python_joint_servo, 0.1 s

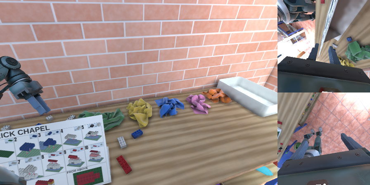R joints 130 68 -94 116 -60 113 -127, 330 -301 474, 0 0 -100, 0 -100 0, 110. L joints 65 81 -59 57 120 -112 -61, 366 541 312, -7 -65 -76, 69 52 -51, 34. Torso joints 497. Base. Head 22 31. Camera 113 34 648, 79 32 -51, 38 -93 0
right.servo_j([2.278, 1.191, -1.642, 2.024, -1.053, 1.968, -2.211])
right.gripper.move(0.110)
left.servo_j([1.141, 1.406, -1.026, 0.995, 2.100, -1.959, -1.062])
left.gripper.move(0.034)
torso.move(0.497)
base.move(0.000, 0.000, 0.000)
head.move(0.386, 0.539)

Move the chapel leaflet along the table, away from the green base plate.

left.servo_j([1.013, 1.484, -1.064, 1.121, 2.189, -1.821, -1.103])
